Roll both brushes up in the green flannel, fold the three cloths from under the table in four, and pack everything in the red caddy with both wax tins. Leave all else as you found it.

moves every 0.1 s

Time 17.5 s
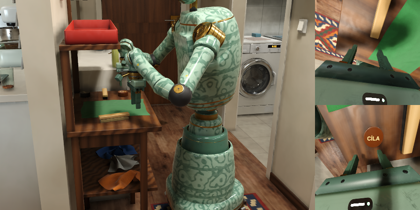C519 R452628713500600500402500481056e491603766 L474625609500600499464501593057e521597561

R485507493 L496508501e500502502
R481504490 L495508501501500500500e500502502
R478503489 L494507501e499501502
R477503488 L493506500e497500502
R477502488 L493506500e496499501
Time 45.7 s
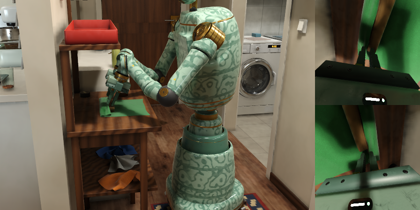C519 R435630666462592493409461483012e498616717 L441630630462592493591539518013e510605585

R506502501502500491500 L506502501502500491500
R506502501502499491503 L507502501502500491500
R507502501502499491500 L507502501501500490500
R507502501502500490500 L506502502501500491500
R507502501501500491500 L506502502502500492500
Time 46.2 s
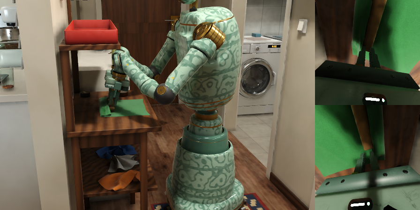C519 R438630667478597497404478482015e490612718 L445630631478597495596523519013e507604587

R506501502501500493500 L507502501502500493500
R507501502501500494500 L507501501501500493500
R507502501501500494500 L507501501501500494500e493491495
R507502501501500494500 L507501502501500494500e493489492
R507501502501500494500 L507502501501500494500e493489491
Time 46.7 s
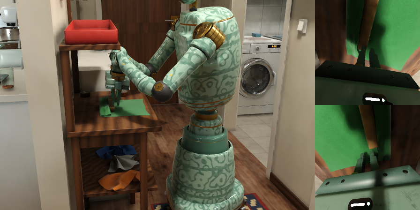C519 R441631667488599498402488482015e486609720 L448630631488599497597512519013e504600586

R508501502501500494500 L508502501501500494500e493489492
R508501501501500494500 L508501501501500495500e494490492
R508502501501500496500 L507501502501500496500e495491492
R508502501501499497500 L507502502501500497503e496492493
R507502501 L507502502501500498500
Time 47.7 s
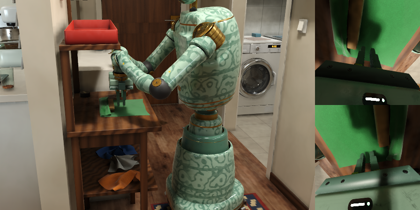C519 R448631669498600500402498481015e482607726 L455631633498600499598502519016e502596580

R506502501 L506502501500500499500
R505502501500500499500 L505501501
R505502501 L504501501500500499500
R504501501 L504501501
R503501500
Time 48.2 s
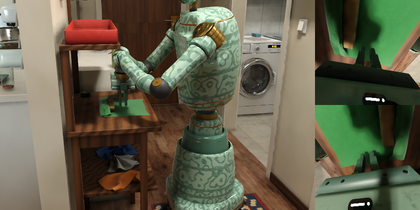C519 R450632669499600500402499482015e482607727 L457632633499600499598501519016e502596580

hold
hold
hold
R497498499500500499500 L497499503
R493496497 L492497506501501500500
R490495496 L488496508
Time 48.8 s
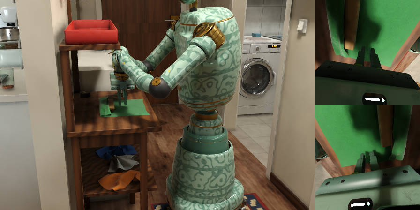C519 R449631669500600500402500482015e481606726 L456631634499600500598501519016e501595581

R489495496 L487496508
R487496497 L486496506500500500500
R485497497500500500500 L485497503
R483498496 L483498500
R482500496 L482499498e494498511
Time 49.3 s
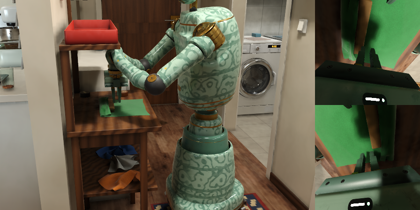C519 R442629667501600500402501481015e478602722 L448629637500600500598500518016e496592586

R481500496 L481500497
R481500496e494491490 L481501496500500500500
R483501497e494492491 L483501496
R486501497 L486501497
R492501498 L491501499
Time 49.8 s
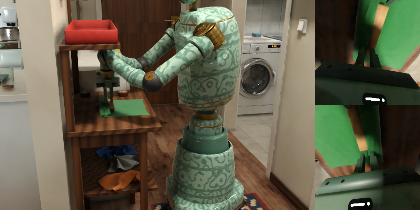C519 R433628665501600500402501481015e476599717 L439629635501600500598499518016e494591591

R496501499 L495501499
R498503500 L498503500
R499504500 L499504500
R500505500 L500505500
R500505500 L500505500
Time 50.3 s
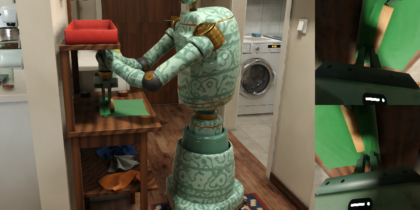C519 R431630665500600500402500481015e476599715 L437630635500600500598500518016e494591592

R500505500 L500505500
R500504500 L500504500
R500503500
hold
hold
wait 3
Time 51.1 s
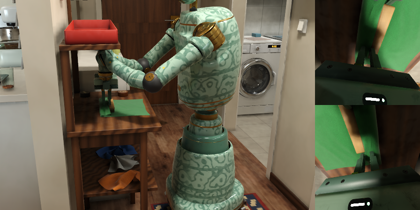C519 R431631665500600500402500481015e477600715 L437631635500600500598500518016e494592593

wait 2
L500502500
R501501500
R501502500
hold
L501502500
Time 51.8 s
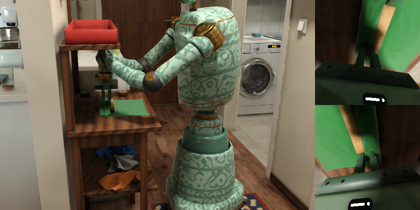C519 R431631665500600500402500481015e477600715 L437631635500600500598500518016e494592593

R500501500
R500502500
R501501500
R501500500
hold
hold
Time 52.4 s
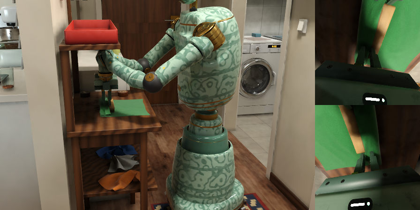C519 R431631665500600500402500481015e477600715 L437632635500600500598500518016e494592593

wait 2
R501501500
R502502500 L502501500
R503502501 L503501501
R504501501 L504501501
R505501501 L505501501
R505501501 L506501501
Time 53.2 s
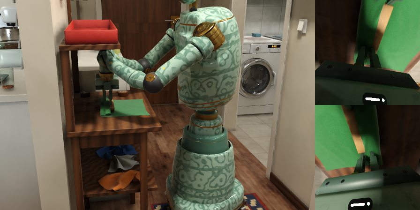C519 R433632665500600500402500481015e478601715 L438632635500600500598500518016e495593592

R505501501 L505501501
R505501501 L505501501
R505501501 L505501501
R505501501 L505501501
R505501501 L505501501
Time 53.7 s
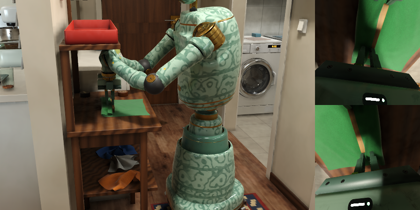C519 R435632665500600500402500481015e478602717 L441632635500600500598500518016e496593590

R505501501 L505501501
R505501501 L505501501
R505501501 L505501501
hold
R502501501
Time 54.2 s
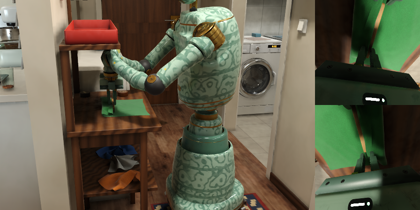C519 R437632666500600500402500481015e479603718 L443632636500600500598500518016e496594589

hold
hold
hold
R502501500 L502501500
R504501501 L504501501
R505501501 L506501501
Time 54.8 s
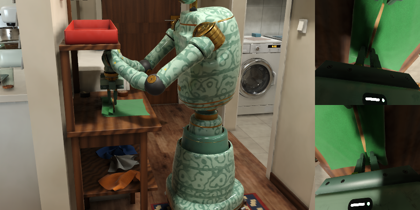C519 R438632666500600500402500482015e479603719 L444632636500600500598500518016e496594589

R505501501 L506501501
R505501501 L505501501
R505501501 L505501501
R505500501 L505501501
R505500501 L505501501
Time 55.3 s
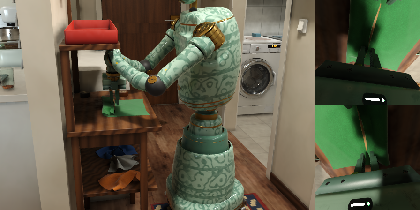C519 R440632666500600500402500481015e480604721 L446632636500600500598500518016e497594588

R505501501 L505501501
R505501501 L505501501
R506501501 L505501501
R506501501 L505501501
R505501501 L505501501
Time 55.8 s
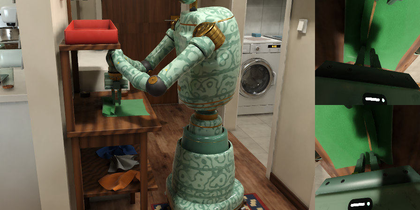C519 R443632667500600500402500481015e480605722 L449632637500600500598500518016e498594586

R505501501 L505501501
R505501501 L505501501
R505501501 L506501501
R505502501 L505503501
R505504501 L505504501
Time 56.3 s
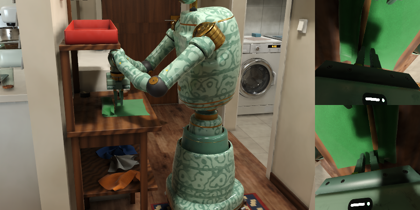C519 R446632667500600500402500481015e481605723 L451632637500600500598500518016e499595585

R506505501 L505505501
R506506501 L506506501
R507507501 L507507501e505506501
R507507501 L508507501
R508505502 L508505502
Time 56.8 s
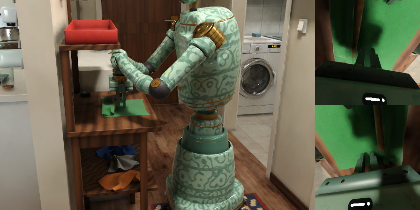C519 R449634668500600500402500481015e484608724 L454635638500600500598500518016e501598585

R509504502 L508504501
L506503501
hold
hold
hold
R500499503500500500503 L501499497500500500503
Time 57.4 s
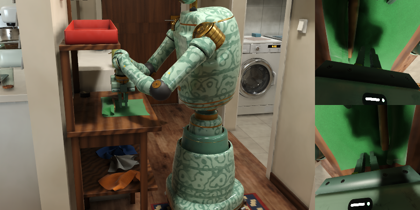C519 R451635668500600500402500481015e485609725 L457635638500600500598500518016e502598585

R499497505500500500505 L501497494500500500504
R498496507 L501496492
R498496508500500500503 L501495491500500500503
R497496508 L500495490
R496496508500500500503 L500495490500500500504
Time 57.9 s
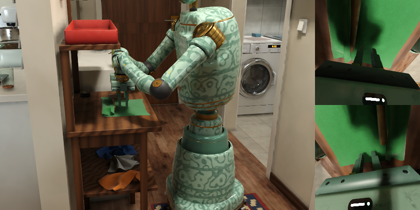C519 R450633672500600500402500481023e483607729 L457633634500600500598500518023e503596581

R495496508 L499496489
R494495508500500500504 L499496489500500500503
R494496507 L498496489
R493497507 L497497489
R492499506 L496498489
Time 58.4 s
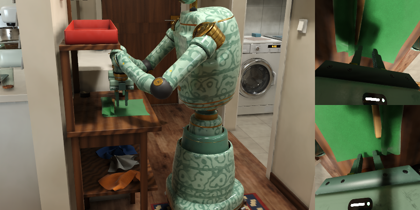C519 R446630676500600500402500481030e480605732 L456630628500600500598500518030e503594576

R490499505 L494499489e501499497
R487499504 L490499488e500499499
R485499504500500500503 L487499487500500500503e498498500
R484500503 L485499487
R485500502 L486500489499499500503
